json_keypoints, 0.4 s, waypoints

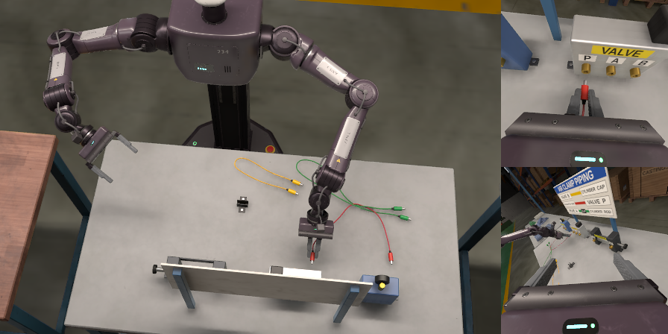R 507 -245 324, 45 81 -39, 73 -58 -36, 110. L 651 377 66, 65 -1 -76, -1 -100 1, 13. Base. Camera 1275 249 1954, -44 -5 -90, -10 100 -1
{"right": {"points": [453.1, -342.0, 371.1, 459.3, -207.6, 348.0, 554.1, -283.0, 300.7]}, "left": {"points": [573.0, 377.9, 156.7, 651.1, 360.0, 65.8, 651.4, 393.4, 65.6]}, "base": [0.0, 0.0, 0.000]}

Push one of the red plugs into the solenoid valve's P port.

{"right": {"points": [453.9, -342.3, 370.8, 460.1, -207.9, 347.7, 554.8, -283.4, 300.4]}, "left": {"points": [596.4, 377.8, 157.4, 674.4, 366.6, 66.4, 674.6, 386.9, 66.3]}, "base": [0.1, 0.0, 0.000]}
